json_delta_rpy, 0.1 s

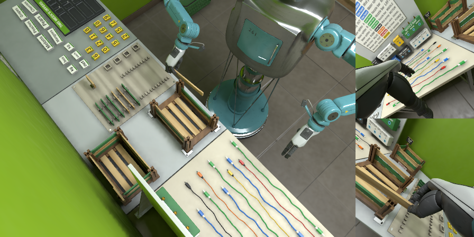R 439 -241 190, 0 3 -100, 99 -16 -1, 1, tips 15 38 124, 24 53 126, 7 55 125. L 407 389 219, 0 0 -100, -100 0 0, 96, tips 15 12 123, 21 -106 124, 4 -106 125. Base. Camera 1031 268 1476, -29 -24 -92, -64 77 0

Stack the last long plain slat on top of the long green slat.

{"right": {"position": {"x": 4.3, "y": 22.9, "z": -2.2}, "grip": 0.00}}
